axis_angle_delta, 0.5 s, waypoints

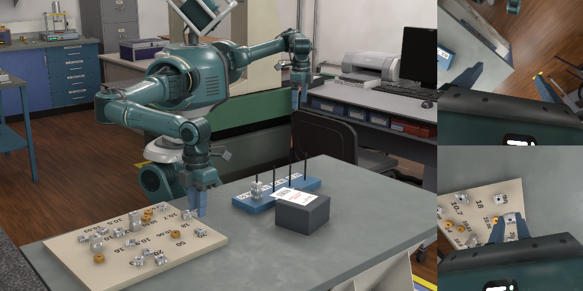R 337 -608 105, 0 -1 -100, 91 -41 0, 23. L 381 169 209, 0 0 -100, 0 100 0, 110. Base. Camera 879 -1665 678, -39 86 -32, 91 41 -1

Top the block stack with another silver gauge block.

right position: 3.8 17.3 5.0; rotation: -0.36 0.26 -0.90 0.1; gripper: 1.9
base: 0.0 0.0 0.0
